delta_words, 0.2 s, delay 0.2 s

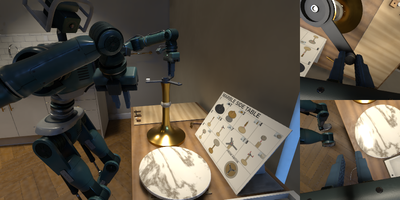R -91 187 477, 3 91 41, 100 -1 -6, 21. L 115 196 944, 1 100 0, -35 0 94, 19. Base. Camera 559, -1 35 94, 100 4 0

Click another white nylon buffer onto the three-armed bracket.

R right 0 L up 1 tipaway 0 open 17 B500500500
